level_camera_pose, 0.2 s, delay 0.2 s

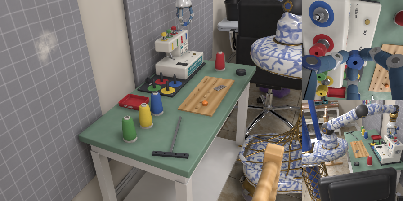R 147 445 1645, -1 100 -1, 59 0 -81, 20, tips 0 -15 145, 18 10 146, -15 9 145. Base. Camera 1470, -5 50 87, 100 10 0
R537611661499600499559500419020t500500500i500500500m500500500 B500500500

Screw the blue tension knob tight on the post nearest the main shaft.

R530609679499600500572500430005t500520489i474483482m527488483
